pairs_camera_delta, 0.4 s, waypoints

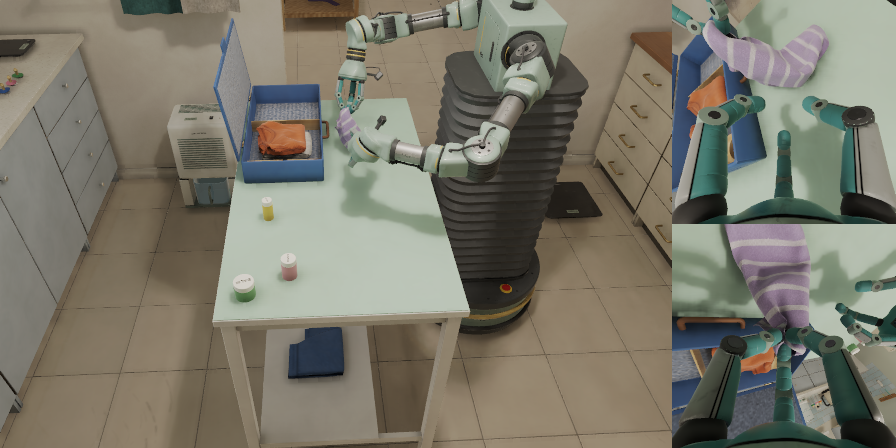R 38 -368 1718, -15 95 27, -17 25 -95, 5, tips 0 -11 146, 10 5 146, -8 4 147. L 74 -229 1638, -7 -10 99, 100 4 8, 49, tips 0 32 147, 28 -17 147, -28 -16 147. Base. Camera 1855, -1 -75 -66

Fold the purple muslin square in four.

R: position x=+0 y=-13 z=+15 rotation rx=-0.6 ry=+1.6 rz=+0.8 grip=-5 thumb thumb_x=+0 thumb_y=+7 thumb_z=-3 index index_x=-10 index_y=-5 index_z=-6 middle middle_x=+11 middle_y=-6 middle_z=-6 | L: position x=+8 y=-10 z=-4 rotation rx=-7.3 ry=-0.6 rz=+13.4 grip=+1 thumb thumb_x=+0 thumb_y=+0 thumb_z=+0 index index_x=+0 index_y=+0 index_z=+0 middle middle_x=-1 middle_y=+0 middle_z=+0 | base forward=-1 left=+0 turn_left=+0.0
